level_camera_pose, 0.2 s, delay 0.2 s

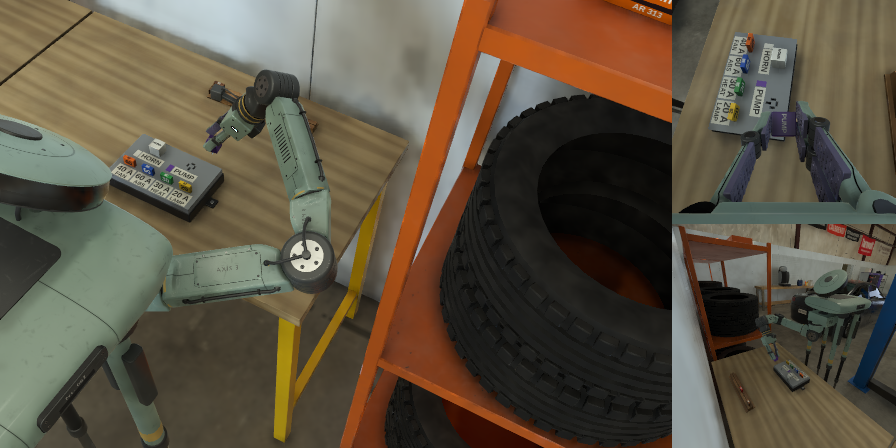R -172 1095 1046, -55 81 19, 32 0 95, 27. Base. Camera 1234, 7 80 60, 100 -9 0
R457774512445581519532500595027 B500500500

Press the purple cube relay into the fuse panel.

R444782510447581526543500590000
